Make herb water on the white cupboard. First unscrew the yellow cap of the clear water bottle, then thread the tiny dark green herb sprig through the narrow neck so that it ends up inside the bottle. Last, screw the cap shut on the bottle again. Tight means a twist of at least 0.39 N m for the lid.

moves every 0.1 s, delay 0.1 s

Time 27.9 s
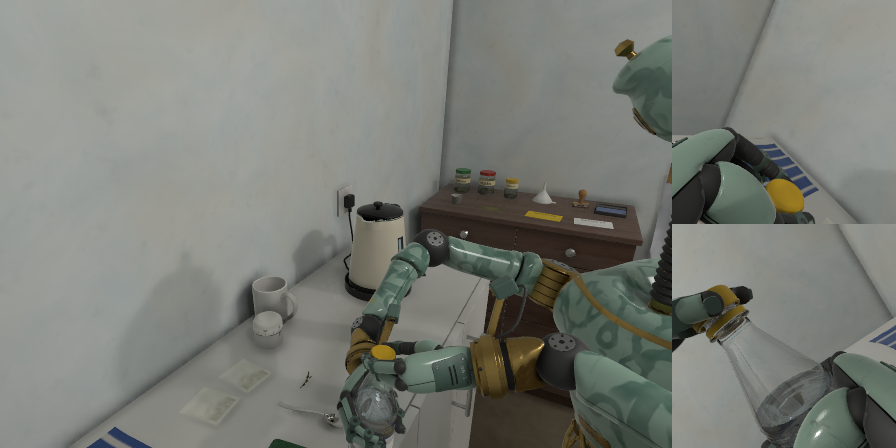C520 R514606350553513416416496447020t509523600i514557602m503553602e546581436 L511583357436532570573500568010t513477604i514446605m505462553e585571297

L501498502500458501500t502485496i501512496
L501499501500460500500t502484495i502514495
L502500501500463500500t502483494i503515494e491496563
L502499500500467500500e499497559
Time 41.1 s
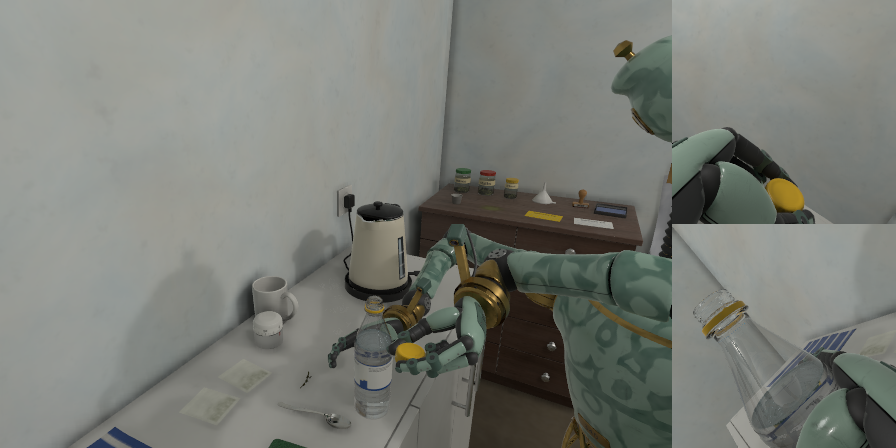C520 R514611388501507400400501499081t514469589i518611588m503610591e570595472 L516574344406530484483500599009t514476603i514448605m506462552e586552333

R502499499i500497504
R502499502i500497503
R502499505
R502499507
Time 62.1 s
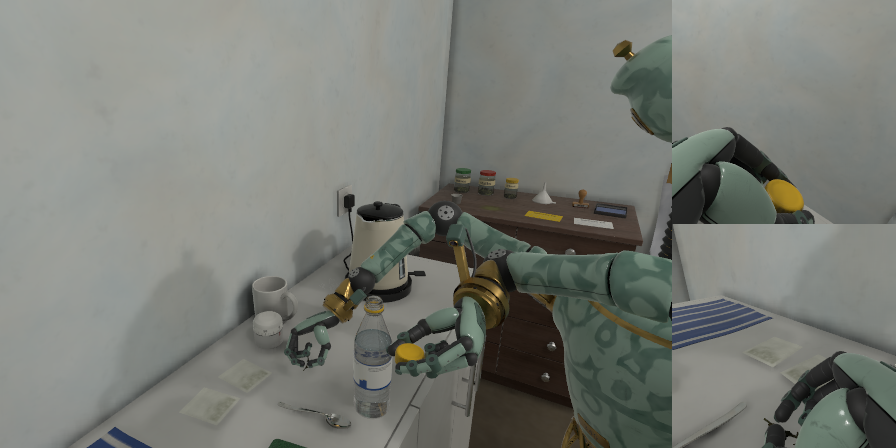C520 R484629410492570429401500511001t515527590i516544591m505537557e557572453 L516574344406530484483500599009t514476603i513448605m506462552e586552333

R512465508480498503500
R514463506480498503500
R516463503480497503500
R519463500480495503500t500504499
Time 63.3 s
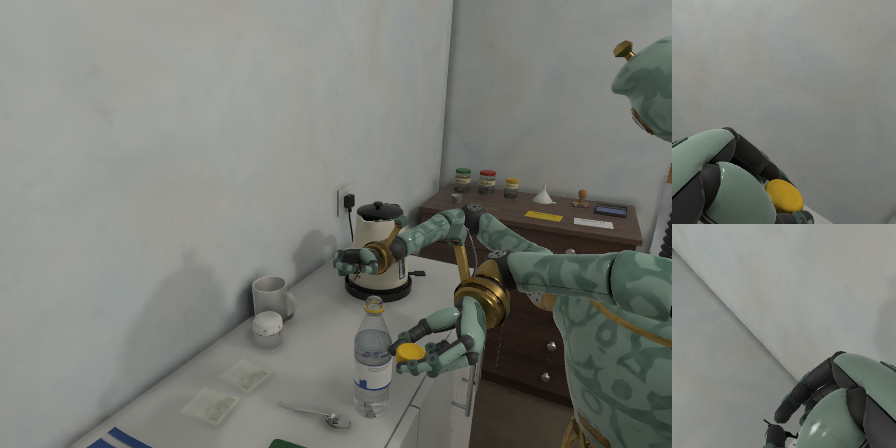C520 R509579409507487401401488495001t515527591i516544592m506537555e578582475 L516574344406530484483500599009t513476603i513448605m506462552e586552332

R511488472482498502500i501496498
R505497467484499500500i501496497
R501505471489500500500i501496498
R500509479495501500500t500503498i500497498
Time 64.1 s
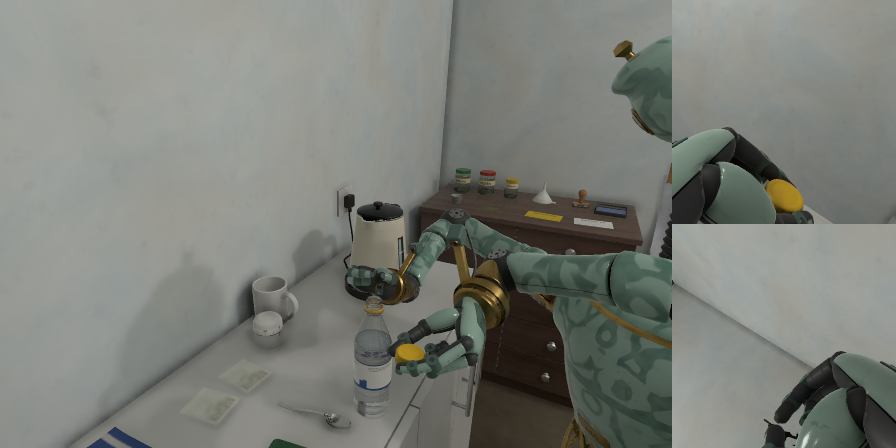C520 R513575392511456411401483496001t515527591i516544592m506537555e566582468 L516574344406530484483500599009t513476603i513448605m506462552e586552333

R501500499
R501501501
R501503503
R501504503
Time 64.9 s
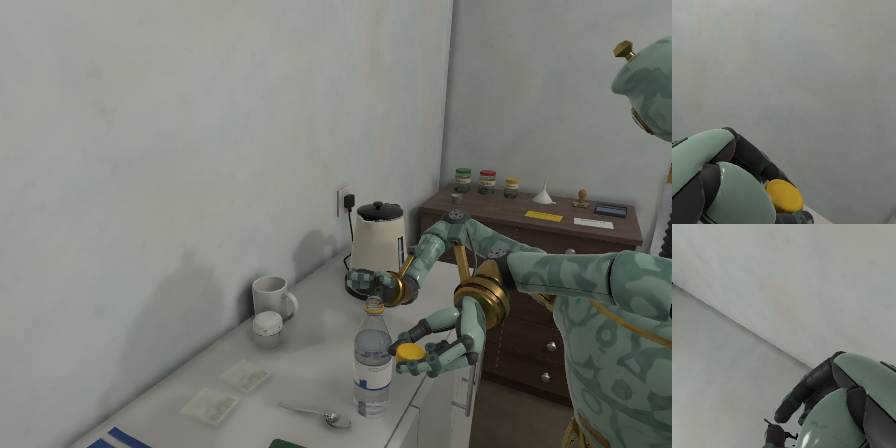C520 R513577394511456411401483496001t515527591i516544592m506537557e566583468 L516574344406530484483500599009t513476603i513448605m506462552e586552333

R502504499t500503499i500498499
R501502499t500501500i500499500
Rt500499500i500501500
Rt500497500i500502500
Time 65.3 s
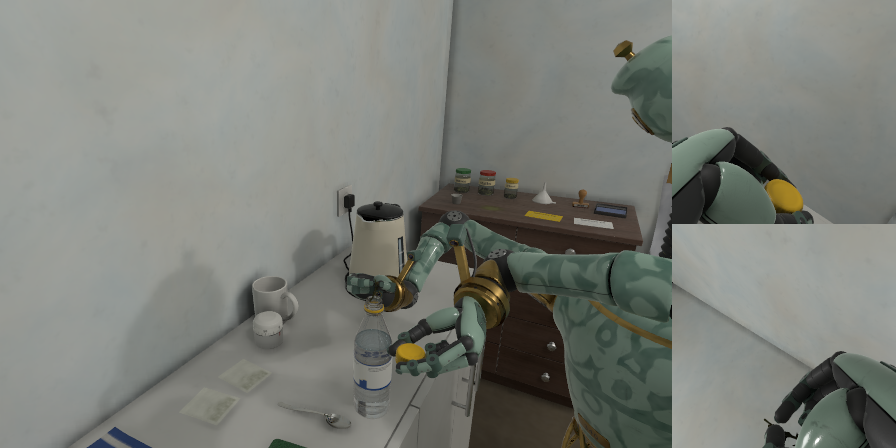C520 R513579394511456411401483496001t515527591i516544592m506537557e566583468 L516574344406530484483500599009t513476603i513448605m506462552e586552333

Rt500495500i499506500
Rt500494500i499510500m500500502
Rt500498499
hold
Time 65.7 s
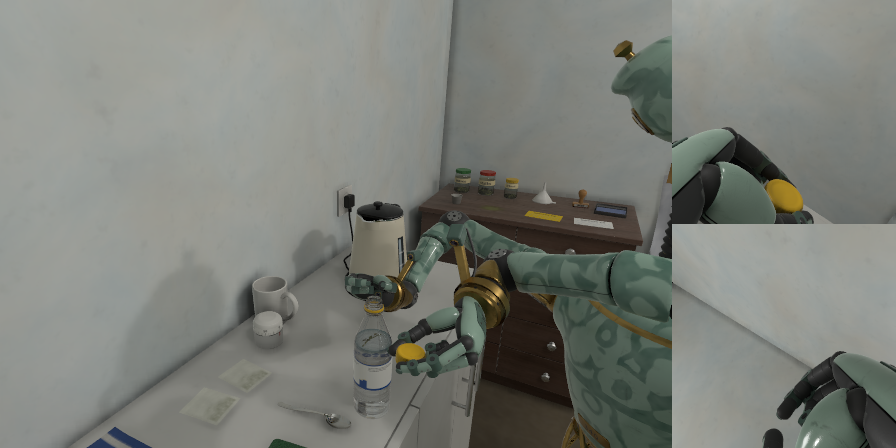C520 R513579394511456411401483496008t515523591i515550592m506537557e566583468 L516574344406530484483500599009t513476603i513448605m506462552e586552333

Rm500500504
hold
hold
hold
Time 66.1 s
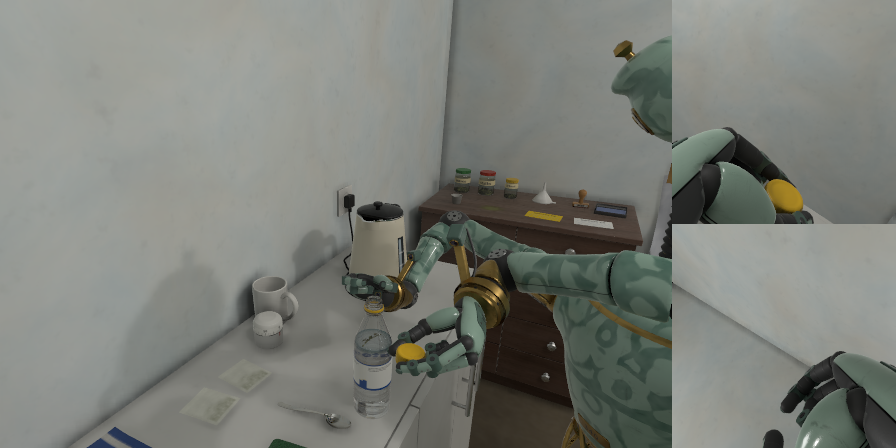C520 R513579394511456411401483496010t515523590i515555592m506537561e566583468 L516574344406530484483500599009t513476603i513448605m506462552e586552333

R502498510t499496500i499504499
R502498521501500499500
R503506525506501496500t498490501i498512500
R503514524512502493500t499496500i499504500
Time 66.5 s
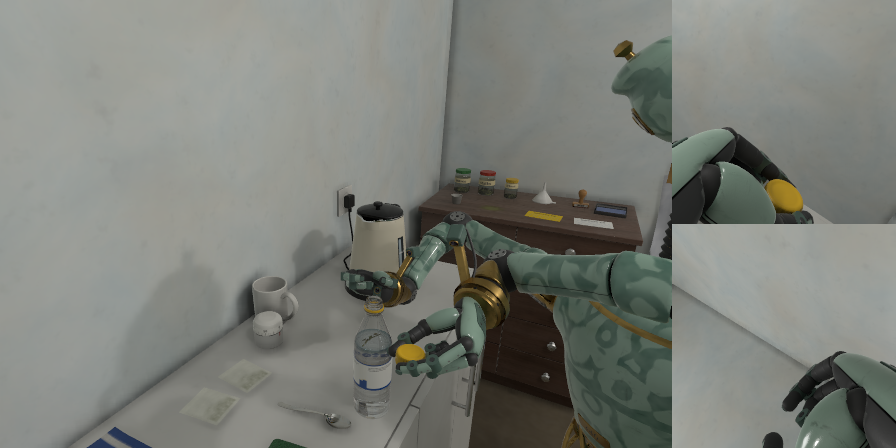C520 R513579399511456411401484495014t514520590i514558591m506537562e569585471 L516574344406530484483500599009t513476603i513448605m506462552e586552333

R503519519514503492500t499490501i499510500
R502522513514503492500t500491505i500511507
R501525509516503495500t499493502i499508503e514524505
R501529507518503498500t500493505i500509508e508507503
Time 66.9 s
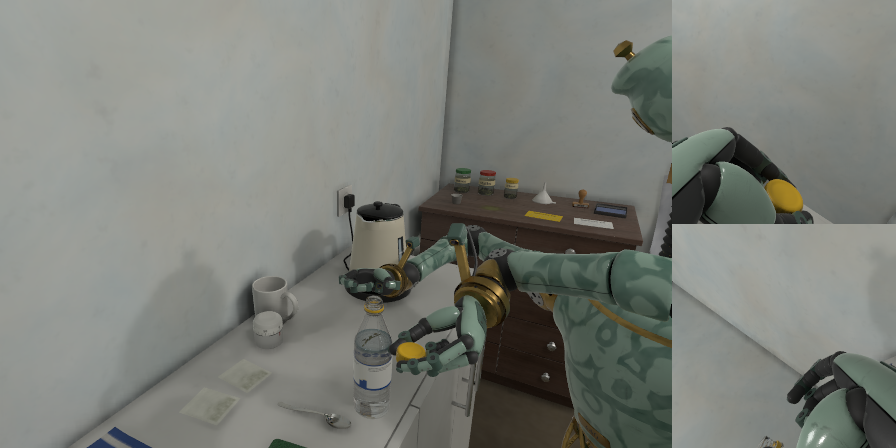C520 R513588407504473404400496497030t513510592i513569594m506537562e581598477 L516574344406530484483500599009t513476603i513448605m506462552e586552333

R502527504516501499500t500493506i500507507
R502520501512500500500t500490510i500510508
R502514500510500501500t501489507
R503513500509500501500t501491504i500505501
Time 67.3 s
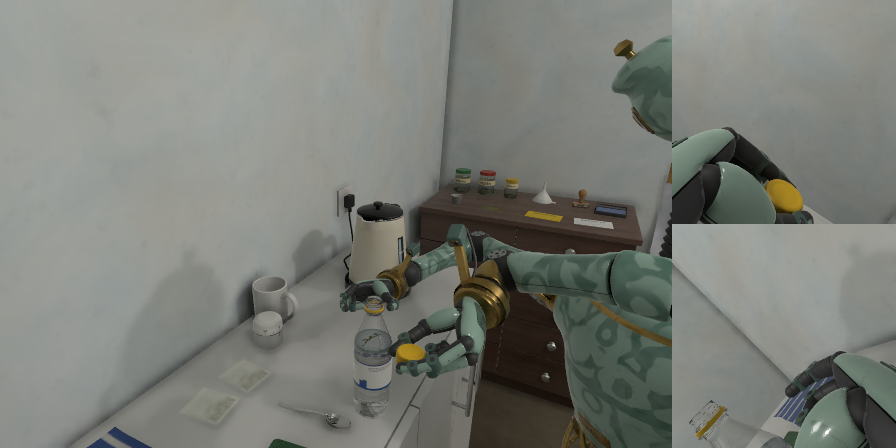C520 R513600410500495400400499500046t513501601i512582604m506537562e584600478 L516574344406530484483500599008t513476603i513448605m506462552e585552332

R503513499508500501500t500496501i501501500
R502511499507500501500t499496499i500503499
R502510499507500501500i500503499
R502509499506500500500
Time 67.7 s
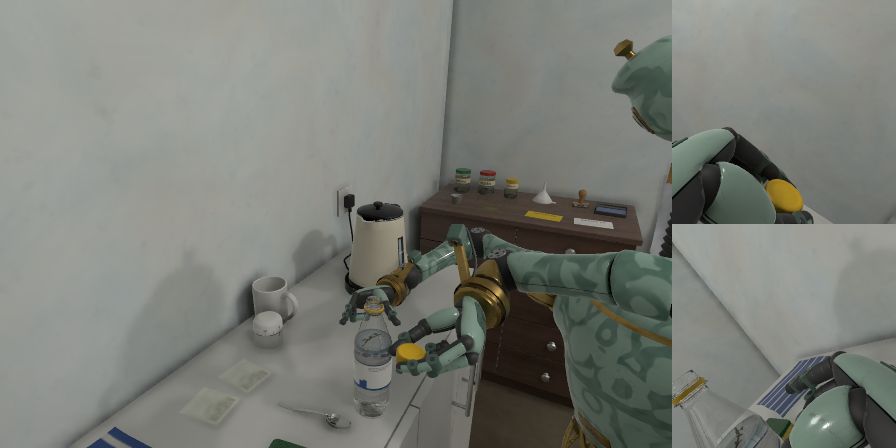C520 R513606410500507400400497500057t513492604i513586605m506537562e584597478 L516574344406530484483500599008t513476603i513448605m506462552e585552332

R501505499504500500500
R501501500
hold
hold
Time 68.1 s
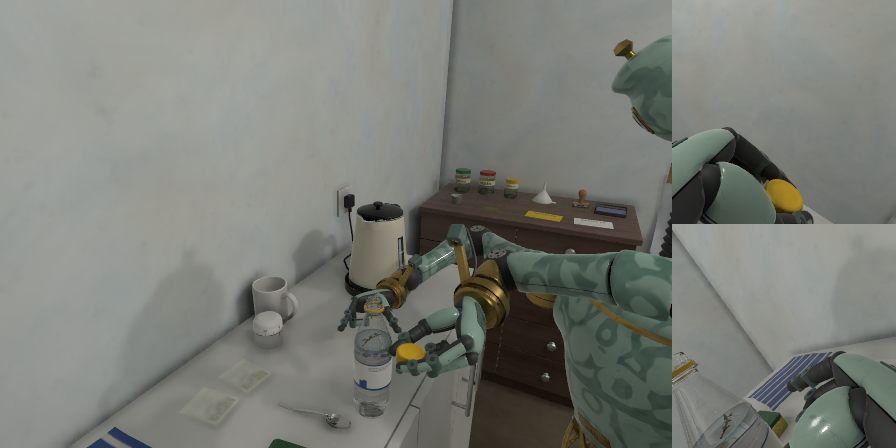C520 R513609410499513401400496500061t512490603i513589604m506537562e584596478 L516574344406530484483500599008t513476603i513448605m506462552e585552333

R501499499500500500500i500501500
Rt500497499i501505498m499501505
Rt500490495i502512494m498512523
Rt500484490i504518489m498543534
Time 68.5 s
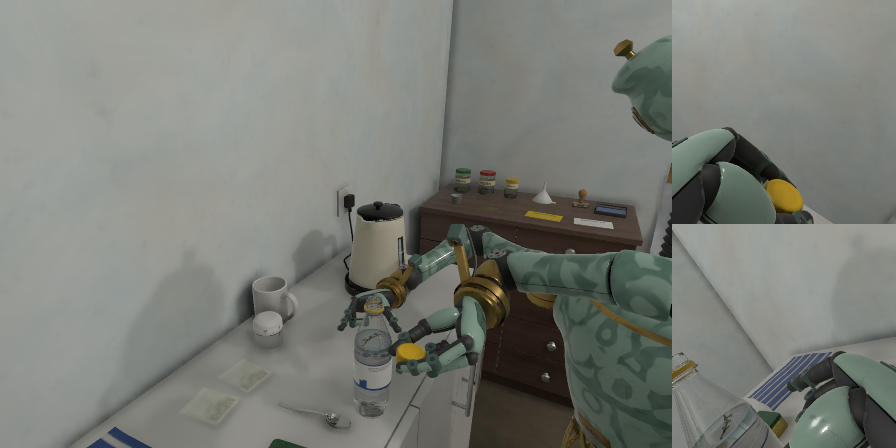C520 R513609410499513401400496500061t512489603i513589604m505537563e584596478 L516574344406530484483500599008t513476603i513448605m506462552e585552333

Rt499484488i504518487m499561525
Rt500489491m500558507
Rt500494494
Rt501497497m500518493
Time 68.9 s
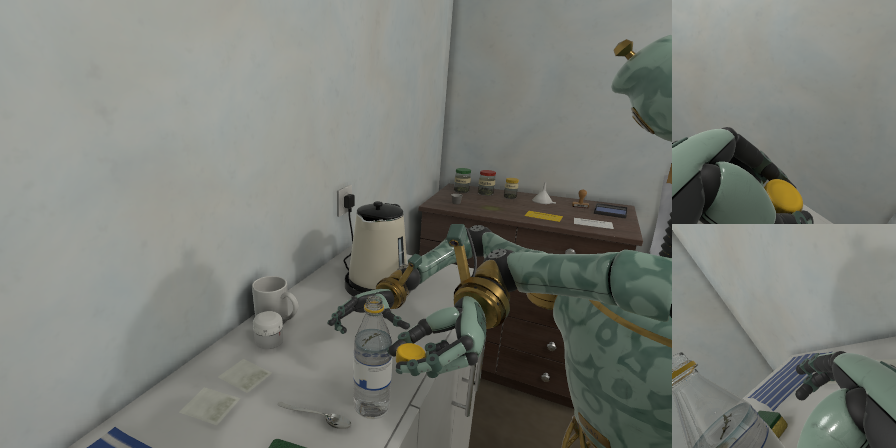C520 R513609410499513401400496500081t512472592i517608593m503593597e584596478 L516574344406530484483500599008t513476603i513448605m506462552e585552333

Rm500508496
R502500497t500503503i500494505m500497504
R501502487500500501500t500510508i500489508m500493506
R500503476t500509508i500497502m500499501
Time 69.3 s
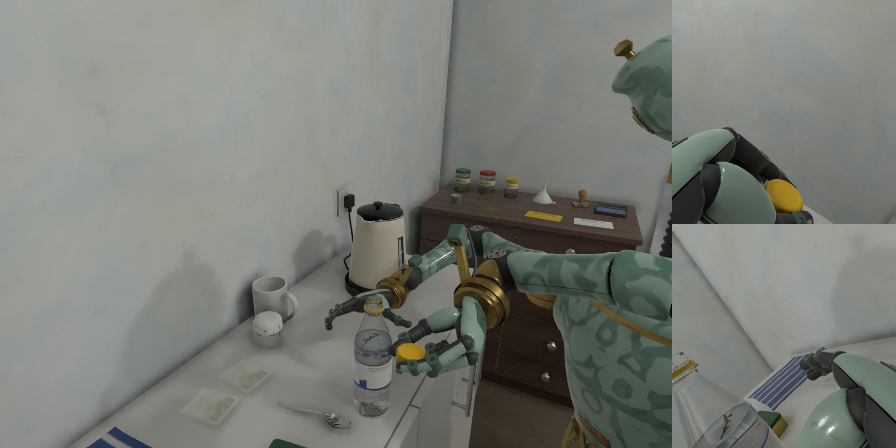C520 R513609409499513401400496500081t513470590i517609591m504609592e584596478 L516574344406530484483500599008t513476603i513448605m506462552e585552333

R500503472500501500500t500517509i500489505m500494501
R501503473t500501501i501493505m500492506
R501503474t500503502i500491507m500489508
R501503477t500502502i500492506m500491507
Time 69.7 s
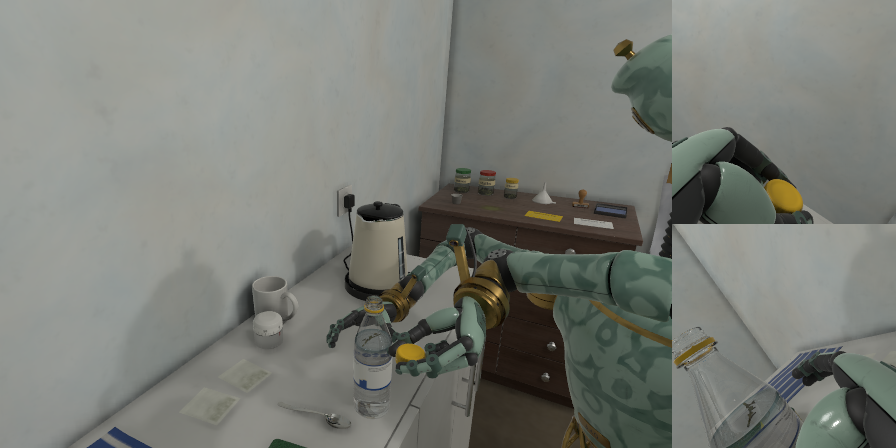C520 R512610398499513401400496501081t513483599i517598598m504601597e577597476 L516574344406531484483500599008t513476603i513448605m506462552e585552332

R502502480t500506503i500488505m500488504
R503501485t500506503i500491503m500488502
R502500492t500507503i500496501m500491501
R502499496t500499500i500497501
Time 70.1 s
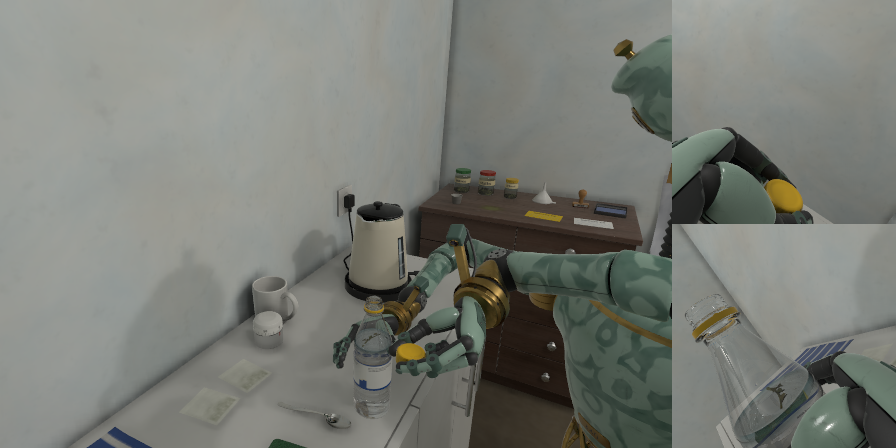C520 R512611390499512401400496500081t513486602i518586605m504587604e572599473 L516574344406530484483500599008t513476603i513448605m506462552e585552333

Rt500508502i500493501m500497501
Ri500492501m500497501
Rt500509503i500493501m500497501
Rt500507502m500497500
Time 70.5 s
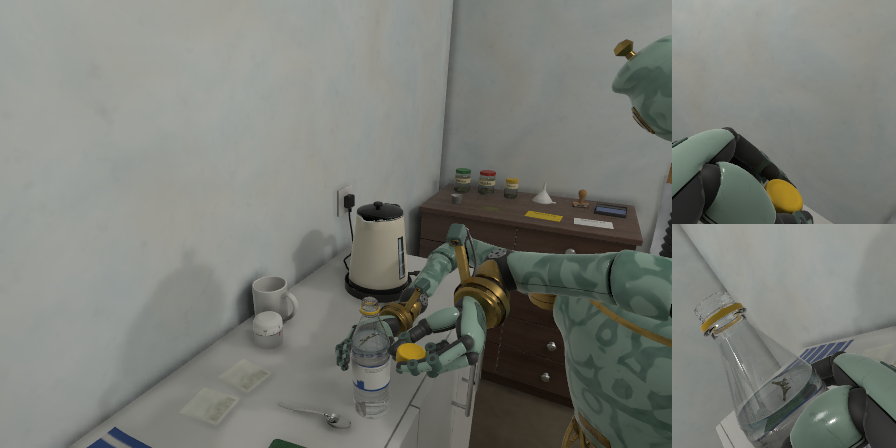C520 R513611390499513401400495501077t513491603i517580606m504582605e572599473 L516574344406530484483500599008t513476603i513448605m506462552e585552333

Rt500507502i500495500m500497500
Rt500507502i500494500m500497500
Rt500507502i500494500m500496500
Rt500508502i500494500m500496500
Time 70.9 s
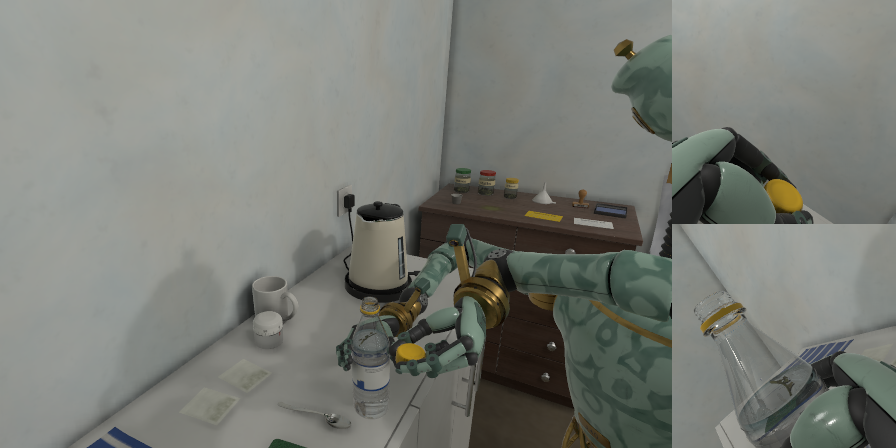C520 R512611390499513401400495501066t512498605i518575606m504578606e572599473 L516574344406530484483500599008t513476603i513448605m506462552e585552333

Rt500510501i500494500m500496499
Rt500511501i500493500m500497499
Rt501511501i500492500m500497500
Rt501511500i500491500m500496500
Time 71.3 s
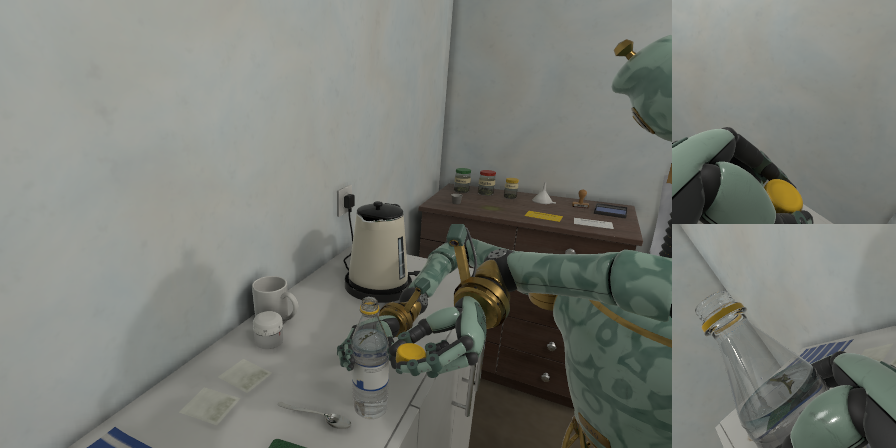C520 R512611390499513401400495501057t512503606i518572606m504573605e572599473 L516574344406530484483500599008t513476603i513448605m506462552e585552333

Rt501512499i500491499m500496500
Rt501513499i500491499m500496500
Rt501514498i500489499m500495499
Rt501515498i500488499m500494499
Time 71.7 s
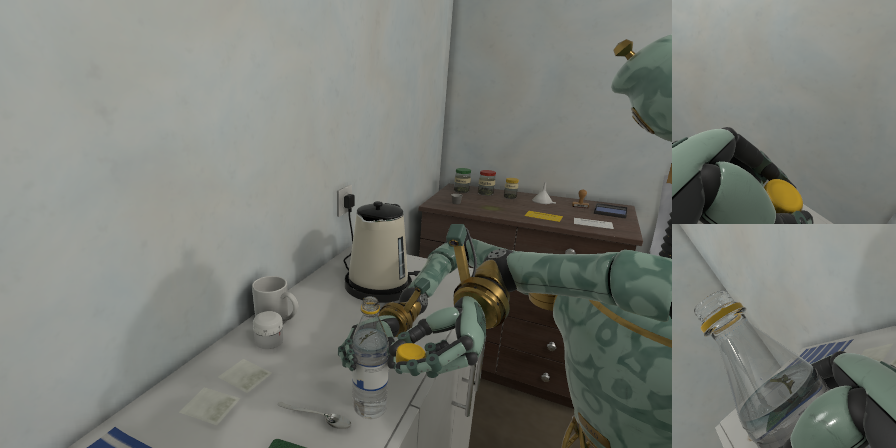C520 R512611390499513401400495501047t513509606i518567605m504569605e572599473 L516574344406530484483500599008t513476603i513448605m506462552e585552333

R502498498t501517497i499486498m500493499
R502497498t501519496i499483497m500492499
R502495497t502521496i499482497m500491499
R502493498t503521496i500482497m500491499
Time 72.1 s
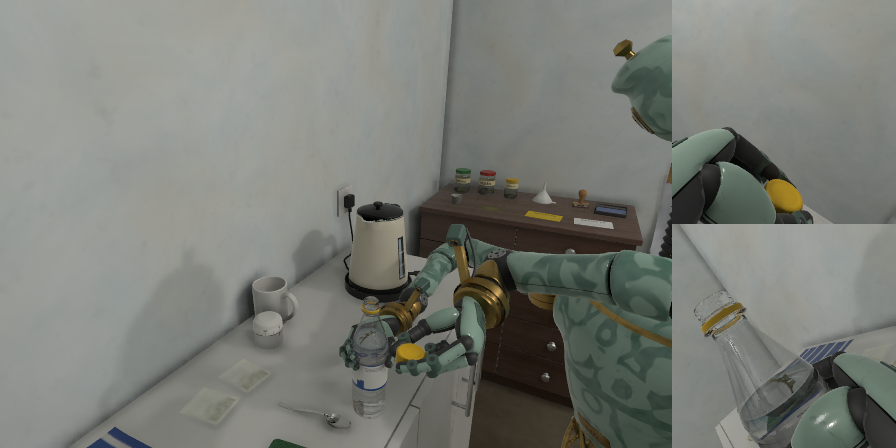C520 R512611390499513401400496501038t512513604i517564604m504563604e572599473 L516574344406531484483500599008t513476603i513448605m506462552e586552333

R503494498t503523495i500482496m500491498 Le494505498
Rt503524495i500481496m500491498 Le491509494
R502496496t504525494i499481496m500490498 L502500500
R501492491501498500500t504526493i499480495m500490497 L500500501
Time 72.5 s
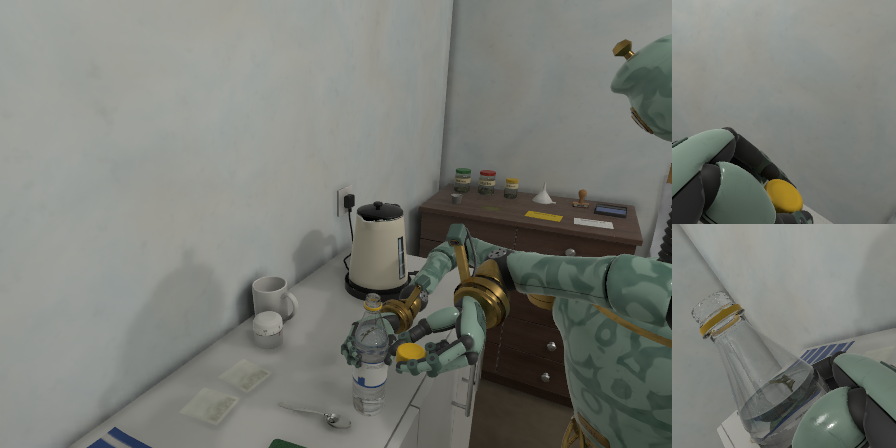C520 R513610390499512401400495501034t511514604i518561604m504561605e572598473 L516574344406531484483500599008t513476603i513448605m506462552e584553331

R501488484501496500500t504528493i499479495m500489497 L499500503
R502491477500494500500 L499500505t500484495
R503495471500491501500t505530492i499478494m500489496 L499500506499500501500
R502497469500490501500t505531491i499477493m500488496 L498501507499499501500e497503515
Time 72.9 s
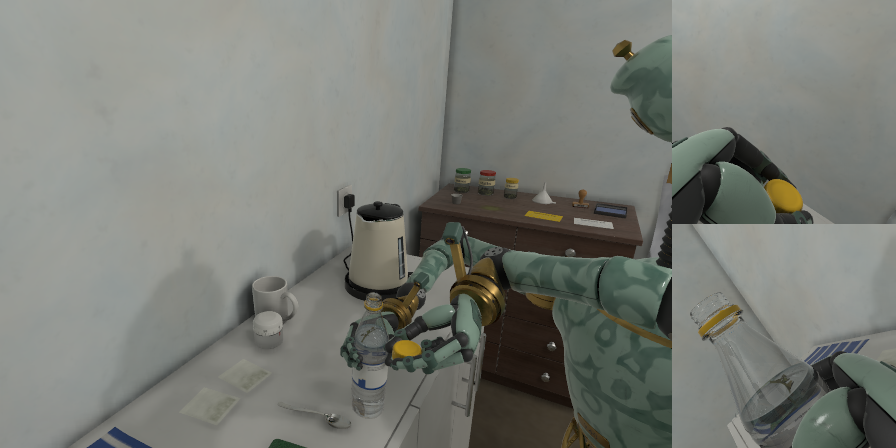C520 R512607384505512401400496495033t510514603i518560604m503560605e567597470 L515574346406530484483500599008t513476603i513448605m506462552e583554333

R502497470500490500500t505532490i499476493 L497501508
R502497470501490500500t505533490m501488496 L497500509499499501500
R502498470501491500500t505534489i499475492m501487495 L497500509
R502498470500491500500t506535488 L497500509500500501500
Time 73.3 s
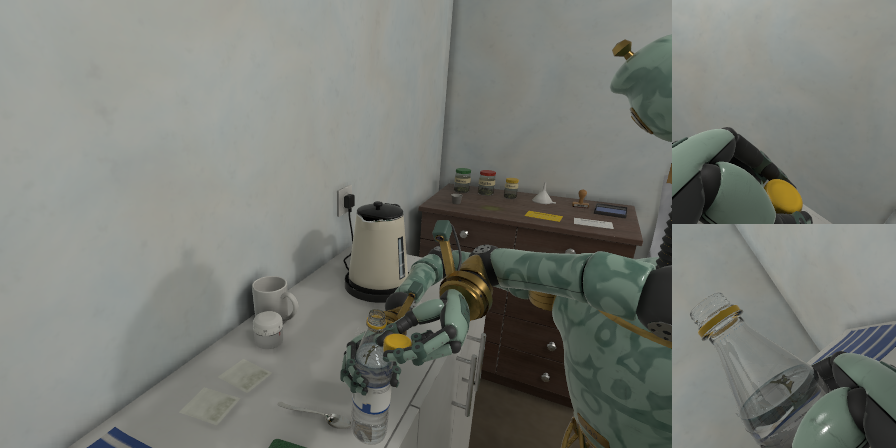C520 R513606371521513403402495479032t510515603i518560604m503559605e559603462 L513575349406529482481502598008t512476603i513448605m506462552e582555338

R503498470500491500500 L497500508500500502500
R502499470500492501500t506536487i498474491m500486495 L498500507499499501500
R502499472501492501500t506537487i498473491 L499500506499499501500e493510509
R502499477501493500500t506538486i501472491m500485495 L499500504e493510505
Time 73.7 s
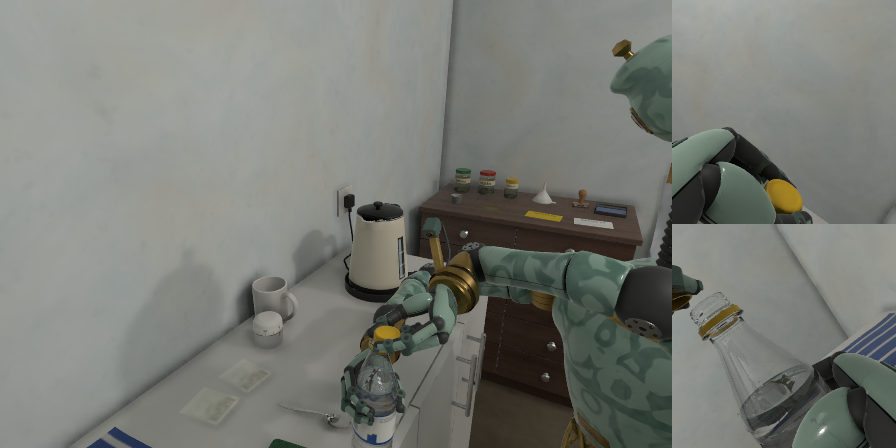C520 R513606357534512407406495465031t510516603i516560604m504559605e552608451 L511575353406528480480502598008t512476603i513448605m506462552e581558343

R502499483500495500500t506539485i505472490 L500500502e494508504
R502499491t507540484i505471490m501486494 Le496506502
L502499500
Rt507541483i504470489m502485494
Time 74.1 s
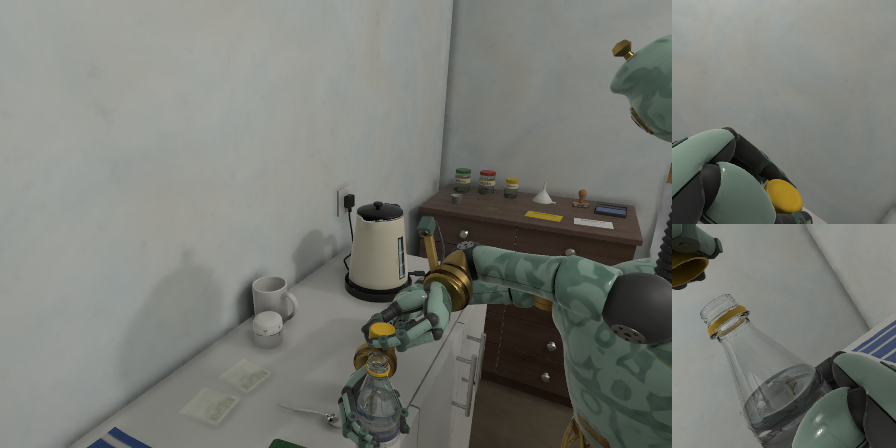C520 R514606350541512410409496458030t510516603i513559604m502558605e549611444 L510575355406527480480503598008t512476603i513448605m506462552e579560344

Rt507542482i503469488
R502499499t507543481i503468488m501484493
hold
Rt509544479i499467486m500482492 L503500498
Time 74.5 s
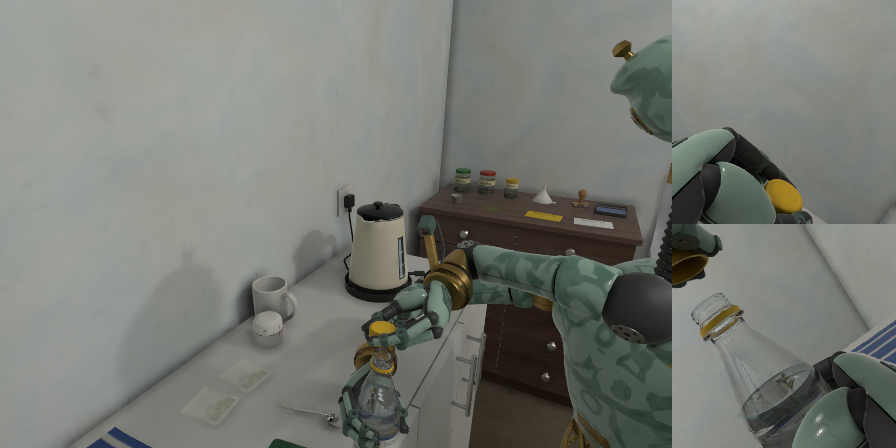C520 R514606350541512410409495458029t509517603i517559604m504558606e549611444 L510574355406527480480503598008t512476603i513448605m506462552e579560345

hold
Rt509545478i500466486 L503500498
Rt509546477i499466485
hold
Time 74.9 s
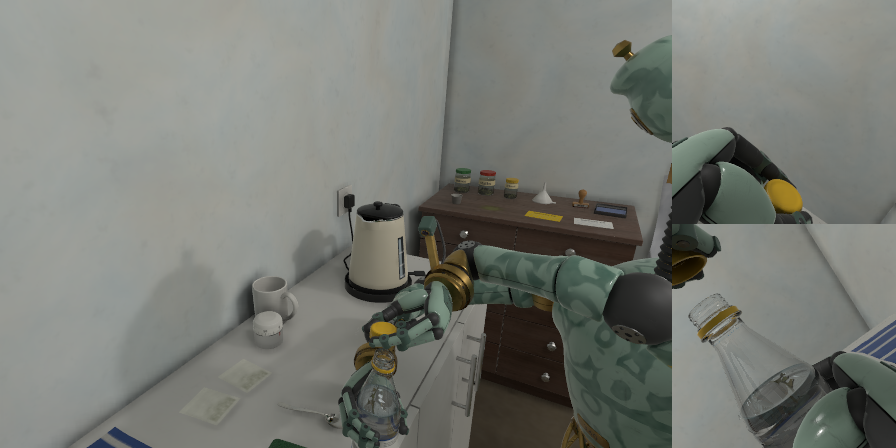C520 R514606350541512410409495458029t509517603i518559604m505558605e549611444 L510574355406527480480503598008t512476603i513448605m506462552e579560344

hold
R503498499 L503502499
R504498499500500498500 L504505499
R505499499500500497500 L504507498501500500500
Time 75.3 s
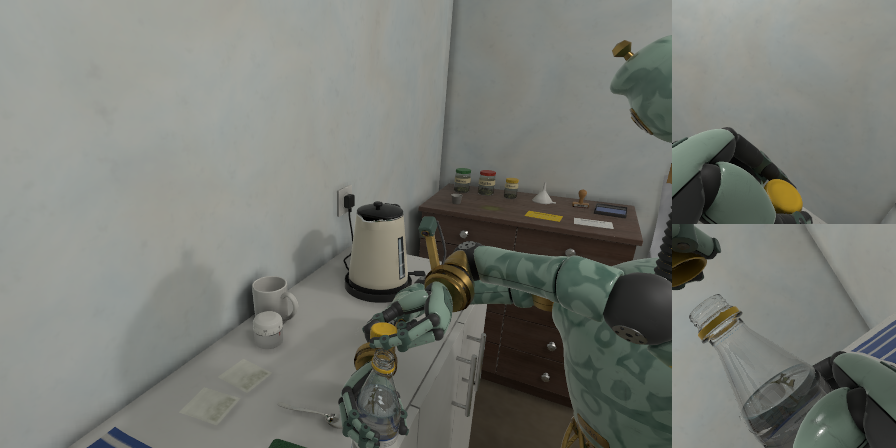C520 R514606350541512410409496458029t508517603i517559604m505558605e548611444 L510575355406527480480503598008t512476603i513448605m506462552e579560344

R505499499500500497500 L503507498
R505499499500500497500 L503507498501500499500
R505498499500500497500 L502507498
R504498499500500498500 L502505499
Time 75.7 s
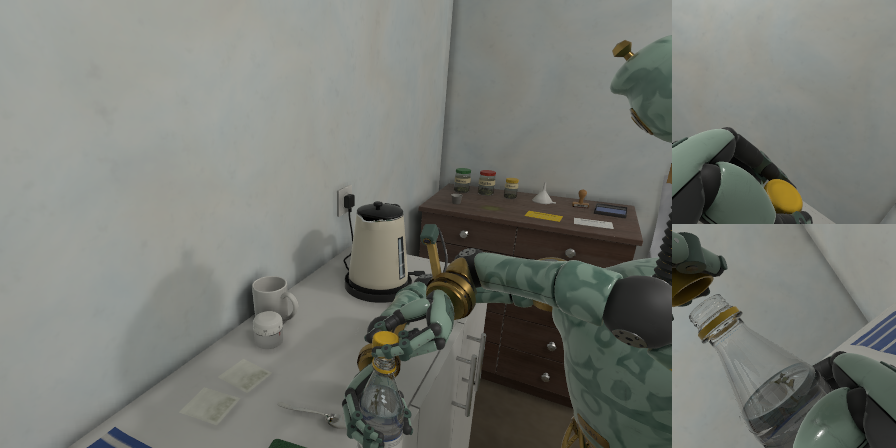C520 R515606350542509410409500458029t508517603i517559604m505558605e549610444 L511578355406528480480502598008t512476603i513448605m506462552e579560343

hold
R502499499
hold
hold
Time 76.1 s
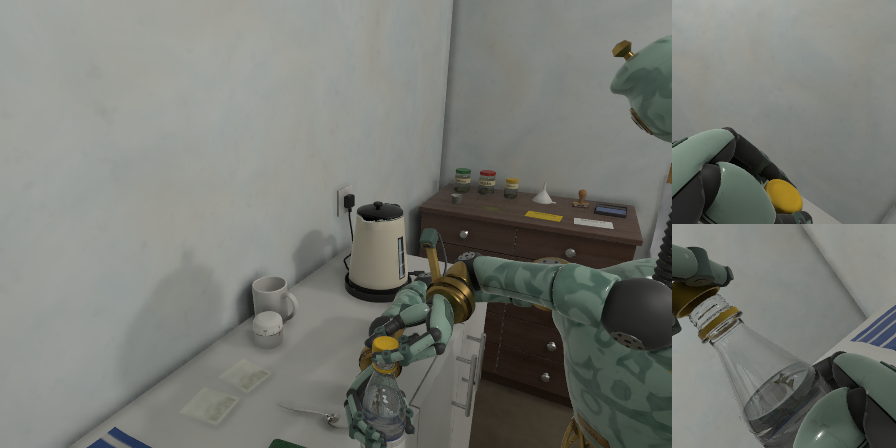C520 R515606350542508410409502458028t508517603i517559604m505558605e549610445 L511579355406528480480502598008t512476603i513448605m506462552e578561343

hold
hold
R503499499
hold
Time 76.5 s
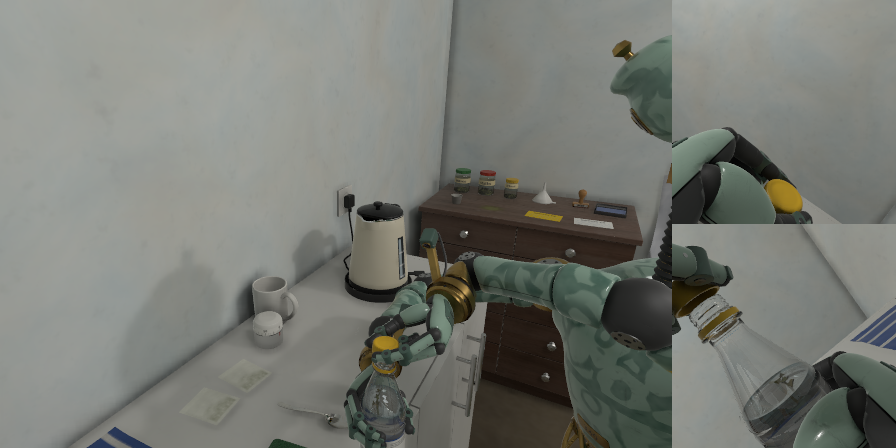C520 R515606350542508410409502458028t508517603i517559604m505558605e549610444 L511579355406528480480501598008t512476603i513448605m506462552e578561343

Lt502484495
hold
hold
L502501500
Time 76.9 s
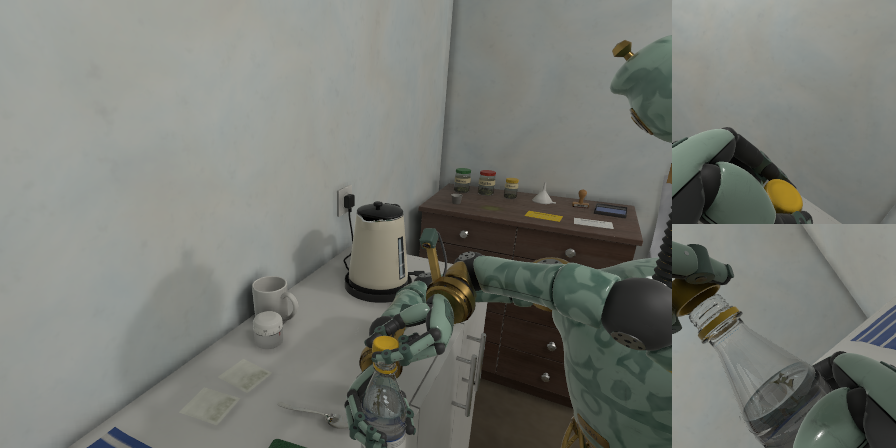C520 R516606350542508410409502458028t508517603i517559604m505558605e549609445 L511579355406528480480501598008t513476603i513448605m506462552e578561343

L502503500
L502504500
L502504499
L502504499
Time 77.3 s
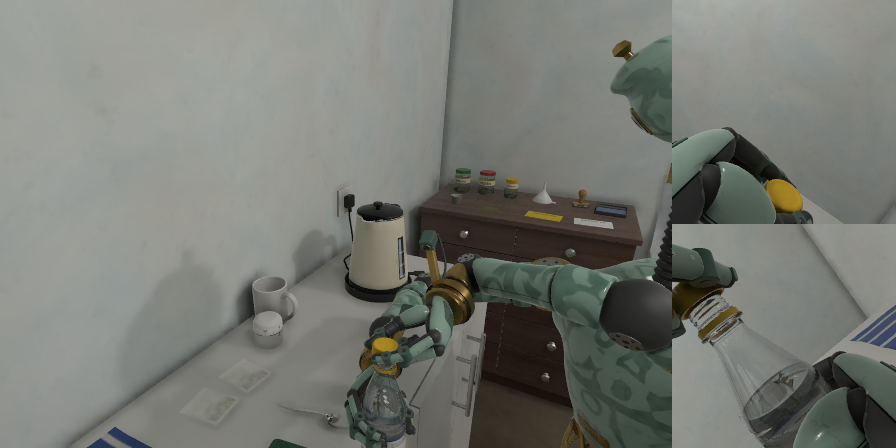C520 R516606350542508410409502458028t508517603i517559604m505558605e549609445 L511580355406528480480502598008t513476603i513448605m506462552e578561343

L502504499
hold
R502497500 L502502499500501500500
R502497500500499500500m499481492 L502502499500508500500
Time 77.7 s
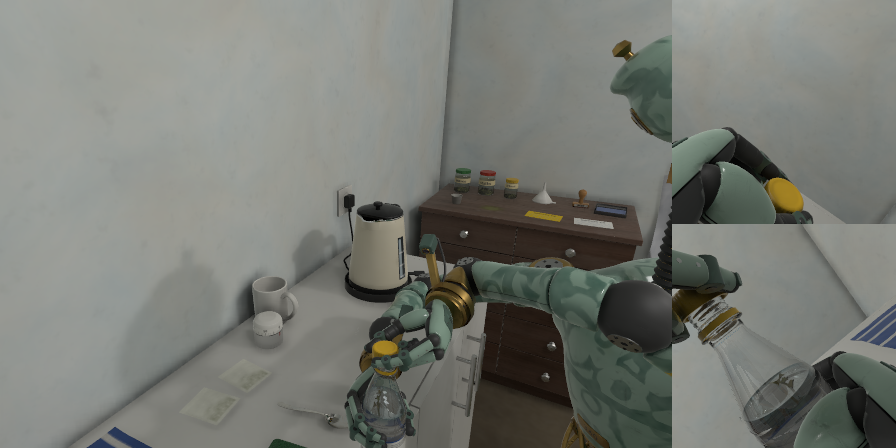C520 R516606350542508410409502458028t508517602i517559604m505558605e549610445 L511581355406528480480502598008t513476603i513448605m506462551e578561343

R502497500500498500500 L502502498501516500500
R503497499500497501500 L502502498501521500500
R503498499501497501500 L502501498500524500500
R503500499501497501500 L502500498500526500500
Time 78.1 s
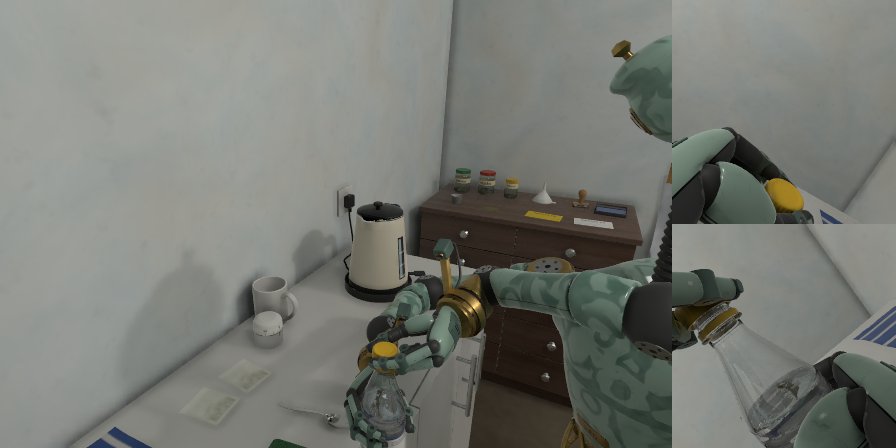C520 R516606350545508411410502455028t508518602i517558604m502557606e549611444 L511582355404528500501501600008t514476603i513448605m506461551e580558334

R503500499501496501500 L501500499500528500500
R502499500501496500500 L501500499500530500500
R502499500500496500500 L501500499501531500500
R503499500500496501500 L502500499501532500500
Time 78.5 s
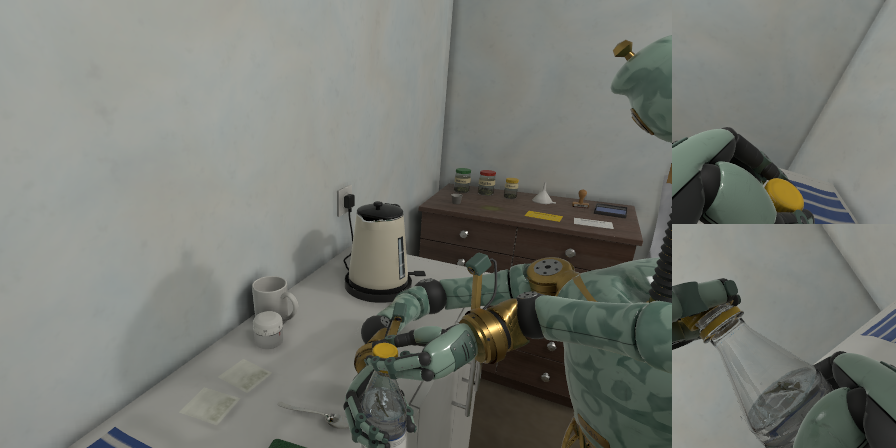C520 R516606350550508413413502451028t508518602i517558604m502557606e548612442 L511582356413528540542502591008t514475603i513448605m506461551e585556315

R503499500501496501500 L502500499500532500500
R502499500501496501500 L502500500499532500500
R502499500501496501500 L501501500500532500500
R502499500501496501500 L501500500500531500500
